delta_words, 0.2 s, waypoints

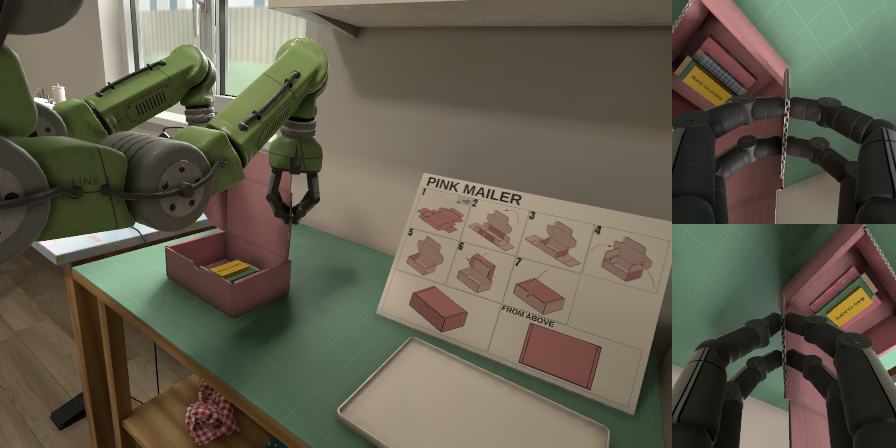R -63 231 696, -3 99 16, -99 -2 -12, 0, tips 18 -7 147, 18 7 146, -18 7 147, -18 -7 146. L -251 246 846, 16 99 2, -19 1 98, 0, tips 19 8 129, 18 -6 130, -18 -7 130, -18 7 130. Base. Camera 417, 3 33 94, 100 -9 0

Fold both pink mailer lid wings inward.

R left 6 down 1 cw 9t500512494i500484492m500482491r500514493 L right 1 near 5 ccw 8t500495497i500508495m500509495r500490494 B500500500
